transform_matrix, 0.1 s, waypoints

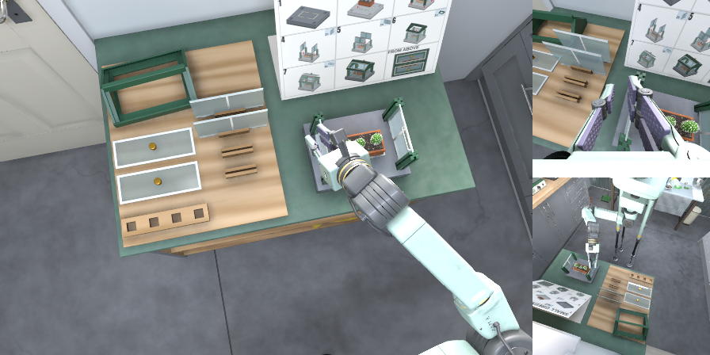R 784 -53 182, 68 27 -68, 38 -93 1, 20. Base. Camera 519 84 1035, 22 -2 -98, -8 -100 1
matrix: 0.625 0.377 0.683 0.784 0.259 -0.926 0.274 -0.053 0.736 0.005 -0.677 0.182; gripper: 0.020
base: 0.000 0.000 0.000

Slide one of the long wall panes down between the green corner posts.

matrix: 0.574 0.525 0.629 0.775 0.352 -0.851 0.389 -0.038 0.739 -0.002 -0.673 0.177
